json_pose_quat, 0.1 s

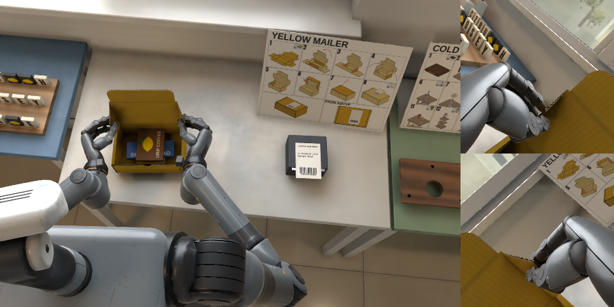R 537 -105 159, 76 62 -22, 63 -77 0, 0, tips 18 37 123, 24 52 125, 6 52 123, -13 50 121. L 519 110 160, 83 -50 -24, -51 -86 -1, 8, tips 18 -34 124, 25 -59 126, 6 -57 126, -13 -51 120. Base. Camera -21 -242 1298, 37 0 -93, 2 -100 1
{"right": {"position": [0.537, -0.105, 0.159], "rotation": [0.211, -0.735, -0.262, -0.589], "gripper": 0.000, "thumb": [0.018, 0.037, 0.123], "index": [0.024, 0.052, 0.125], "middle": [0.006, 0.052, 0.123], "ring": [-0.013, 0.050, 0.121]}, "left": {"position": [0.519, 0.110, 0.160], "rotation": [0.161, 0.759, -0.213, 0.594], "gripper": 0.008, "thumb": [0.018, -0.034, 0.124], "index": [0.025, -0.059, 0.126], "middle": [0.006, -0.057, 0.126], "ring": [-0.013, -0.051, 0.120]}, "base": [0.000, 0.000, 0.000]}

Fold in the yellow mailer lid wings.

{"right": {"position": [0.546, -0.115, 0.158], "rotation": [0.256, -0.713, -0.318, -0.571], "thumb": [0.019, 0.055, 0.116], "index": [0.023, 0.040, 0.121], "middle": [0.006, 0.050, 0.122], "ring": [-0.013, 0.048, 0.121]}, "left": {"position": [0.513, 0.109, 0.160], "rotation": [0.170, 0.755, -0.224, 0.592], "gripper": 0.011, "thumb": [0.018, -0.030, 0.123], "index": [0.025, -0.062, 0.125], "middle": [0.006, -0.062, 0.125], "ring": [-0.013, -0.057, 0.120]}}
